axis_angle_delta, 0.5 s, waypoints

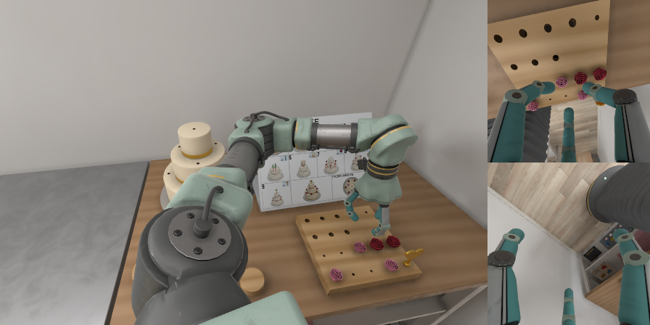R 385 -352 358, 0 0 -100, 0 100 0, 142, tips 0 -82 147, 71 41 147, -71 41 147. L 489 334 134, 7 -13 -99, 99 16 5, 50, tips 0 33 146, 29 -16 146, -28 -16 146. Base. Head 70 37. Camera 55 82 611, 27 75 -60, 94 -34 0

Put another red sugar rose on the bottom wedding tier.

right position: 0.0 0.0 0.0; rotation: -0.67 0.74 -0.01 0.1
left position: 3.3 -2.5 -4.7; rotation: -0.03 -0.21 0.98 10.6; gripper: 5.0; thumb: 0.0 0.0 0.0; index: 0.0 0.0 0.0; middle: -0.1 0.0 0.0
base: 0.0 0.0 0.0
head: -0.1 0.0
